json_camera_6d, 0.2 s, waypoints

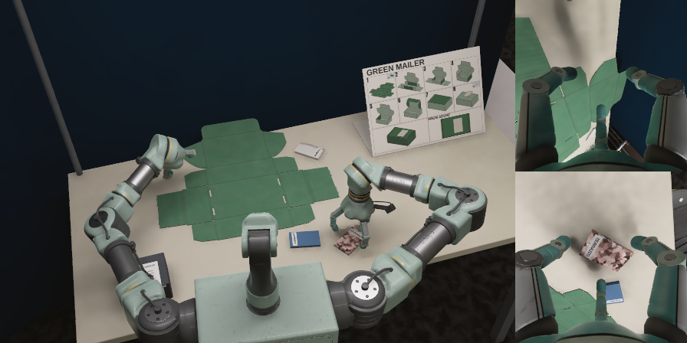R 286 173 1744, 5 71 70, -68 54 -50, 96, tips 0 -57 147, 48 28 147, -48 28 147. L -263 -42 1895, 0 8 100, -67 -74 6, 80, tips 0 49 147, 42 -24 147, -41 -24 147. Base. Camera 1409, -4 -71 -70
{"right": {"position": [0.286, 0.173, 1.744], "rotation": [0.729, 0.459, -0.508, -0.683, 0.537, -0.495], "gripper": 0.096, "thumb": [0.000, -0.057, 0.147], "index": [0.048, 0.028, 0.147], "middle": [-0.048, 0.028, 0.147]}, "left": {"position": [-0.263, -0.042, 1.895], "rotation": [-0.746, 0.664, -0.046, -0.666, -0.744, 0.059], "gripper": 0.080, "thumb": [0.000, 0.049, 0.147], "index": [0.042, -0.024, 0.147], "middle": [-0.041, -0.024, 0.147]}, "base": [0.000, 0.000, 0.000]}

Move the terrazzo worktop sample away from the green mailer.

{"right": {"position": [0.280, 0.189, 1.762], "rotation": [0.729, 0.460, -0.507, -0.683, 0.537, -0.496], "gripper": 0.097, "thumb": [0.000, -0.057, 0.147], "index": [0.049, 0.028, 0.147], "middle": [-0.049, 0.028, 0.147]}, "left": {"position": [-0.263, -0.041, 1.894], "rotation": [-0.746, 0.664, -0.046, -0.665, -0.744, 0.059], "gripper": 0.081, "thumb": [0.000, 0.049, 0.147], "index": [0.042, -0.024, 0.147], "middle": [-0.042, -0.024, 0.147]}, "base": [0.000, 0.000, 0.000]}
